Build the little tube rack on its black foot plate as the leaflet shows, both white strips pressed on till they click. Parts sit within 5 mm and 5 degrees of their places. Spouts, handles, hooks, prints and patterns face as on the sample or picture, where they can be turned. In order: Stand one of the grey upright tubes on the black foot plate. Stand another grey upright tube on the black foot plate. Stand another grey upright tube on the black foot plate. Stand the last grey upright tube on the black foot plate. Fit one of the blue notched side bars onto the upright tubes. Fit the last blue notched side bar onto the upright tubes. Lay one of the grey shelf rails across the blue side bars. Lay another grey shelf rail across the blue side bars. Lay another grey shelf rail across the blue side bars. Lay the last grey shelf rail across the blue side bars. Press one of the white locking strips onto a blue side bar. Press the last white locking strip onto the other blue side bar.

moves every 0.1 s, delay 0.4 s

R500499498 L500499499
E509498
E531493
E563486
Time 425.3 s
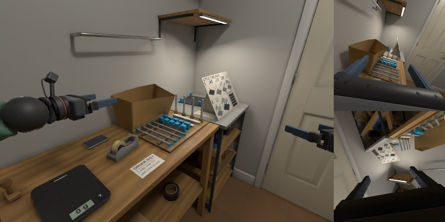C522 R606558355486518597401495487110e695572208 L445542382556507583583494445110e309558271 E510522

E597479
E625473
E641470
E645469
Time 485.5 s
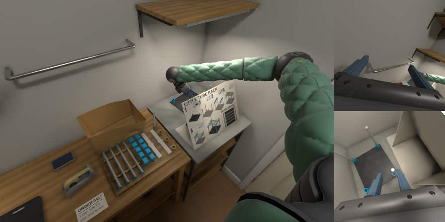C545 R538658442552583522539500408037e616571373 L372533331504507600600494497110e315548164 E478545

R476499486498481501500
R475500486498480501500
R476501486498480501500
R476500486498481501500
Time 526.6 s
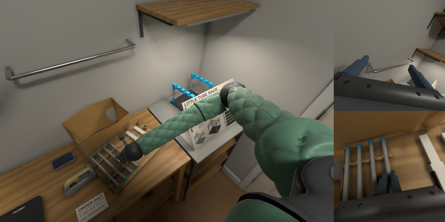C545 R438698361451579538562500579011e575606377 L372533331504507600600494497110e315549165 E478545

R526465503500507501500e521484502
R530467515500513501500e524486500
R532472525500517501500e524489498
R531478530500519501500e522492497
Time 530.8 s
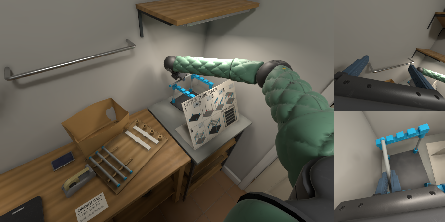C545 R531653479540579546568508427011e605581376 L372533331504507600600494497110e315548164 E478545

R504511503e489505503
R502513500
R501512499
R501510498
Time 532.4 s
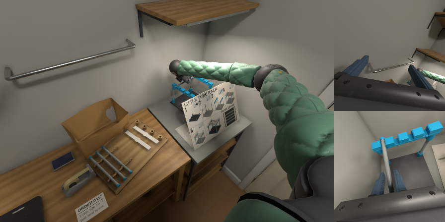C545 R538662486541578547567509426025e604585375 L372533331504507600600494497110e315548164 E478545

R498479492500497500500e501491502
R490484484500493500500
R481488475500489499500
R473494465500485499500
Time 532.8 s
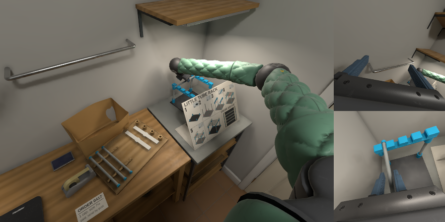C545 R538658486541578547567509427025e605583375 L372533331504507600600494497110e315548163 E478545

R468497459499483499500e507499497
R465500456499482499500e504500498
R465500455500482499500e503502498
R465502454500483499500e500504499
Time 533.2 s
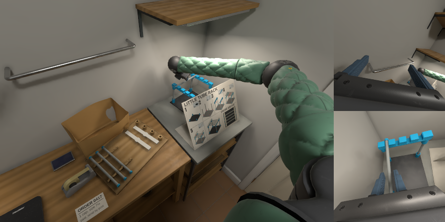C545 R532652478536578552576508435025e610580374 L372533331504507600600494497110e315548163 E478545

R466501455500484500500e499503500
R464501454500483500500e496504501
R466501456500484499500e494504502
R467503455499484499500e491505503
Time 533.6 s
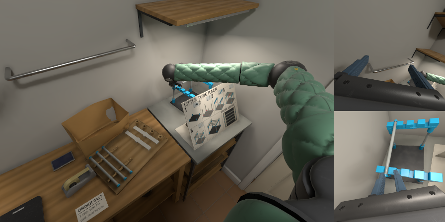C545 R517652460523577559590507457025e615579372 L372533331504507600600494497110e315548164 E478545

R467505454499484499500e491506503
R468507454500485500500e490508503
R469509453500485500500e489510503
R470512452500484499500e487512503
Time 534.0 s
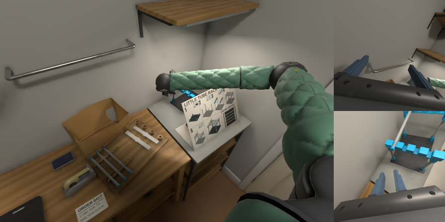C545 R504653443510577563597506477025e616580371 L372533331504507600600494497110e315548164 E478545

R471513454500484499500e485510504
R471515453500485500500e484511504
R471517452499484500500e483512504
R473518453500484499500
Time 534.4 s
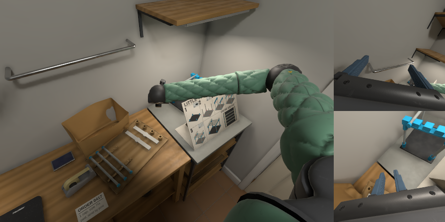C545 R488656421495577563600504503025e613582372 L372533331504507600600494497110e315548164 E478545

R473519453500484499500
R474519453500485499500e479517503
R474520453500485500500e477514504
R474520454500485500500
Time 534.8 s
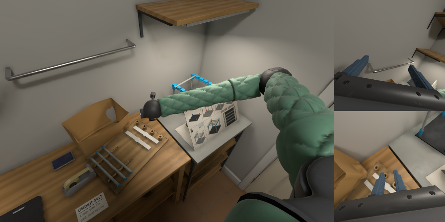C545 R475664402482578560597503526025e608587373 L372533331504507600600494497110e315548165 E478545

R474520453499485499500
R474520451499485499500e472518502
R474520452500485499500e470517502
R474520452500485500500e470516502
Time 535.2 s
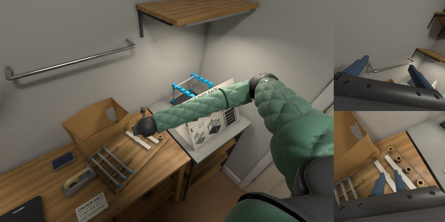C545 R463672382470578555589502546025e600593375 L372533331504507600600494497110e315549165 E478545

R476519455500485500500e471515501
R480517460500487499500e473514500
R484513468500490499500e477511500
R489508478500493500500e483507500
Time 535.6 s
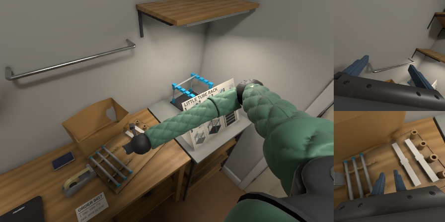C545 R452681362460578547576500565025e590601375 L372533331503507600600494497110e315549165 E478545

R494505486500495500500
R498501494
hold
hold
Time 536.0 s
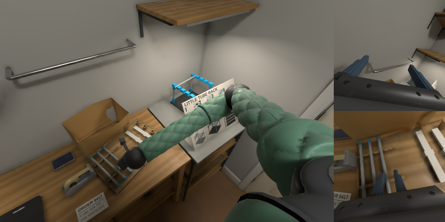C545 R443688347453579540564500577025e579607375 L372533331503507600600494497110e315549165 E478545

hold
R497500502
R491503506
R484506512
R481509517e481500502
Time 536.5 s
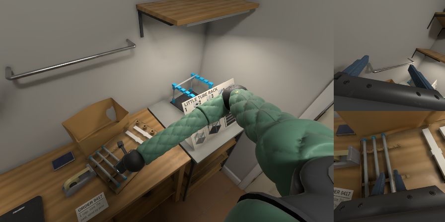C545 R442689345452579538562500579025e577608375 L372533332504507600600494497110e315549165 E478545

R482511515499500501500e482500502
R486512511
R492511506
R497508503
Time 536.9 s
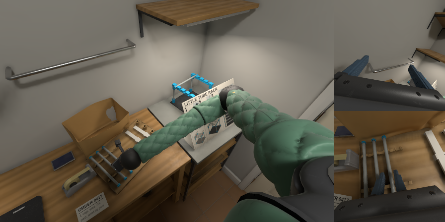C545 R437692349452579538562499579025e574609376 L372533332503507600600494497110e315549165 E478545

R500504500
hold
hold
R501499500500500500475
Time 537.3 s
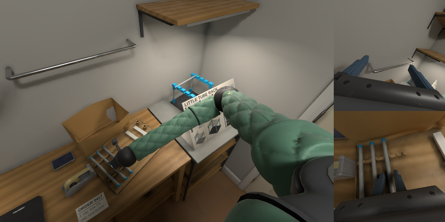C545 R431697353451579537562501579025e569610375 L373533331504507600600494497110e316549165 E478545

hold
hold
hold
hold
hold
